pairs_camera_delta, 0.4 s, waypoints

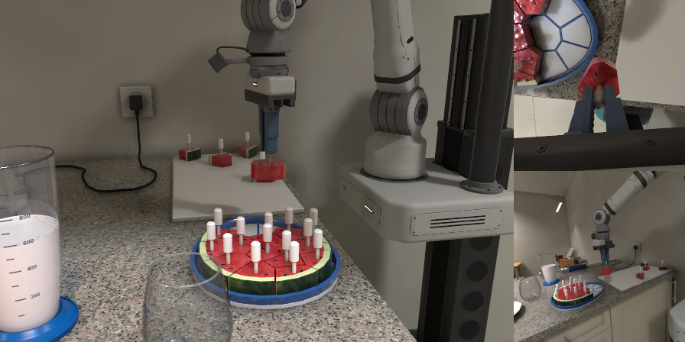R 21 -45 794, 1 96 28, -36 -26 90, 11. Camera 323, -1 -96 -28

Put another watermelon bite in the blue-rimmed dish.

position x=-16 y=+24 z=-67 rotation rx=-0.4 ry=-25.0 rz=-7.1 grip=-2
